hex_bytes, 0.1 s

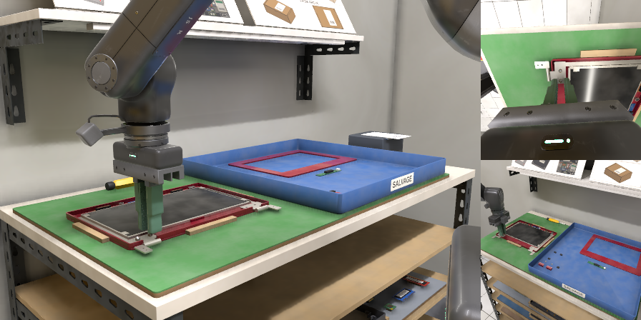R -137 228 662, 0 100 0, -74 0 67, 13. Base. Camera 1064, 0 20 98, 100 0 0

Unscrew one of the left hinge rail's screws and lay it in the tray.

80C803800800800AA8E2C800800800
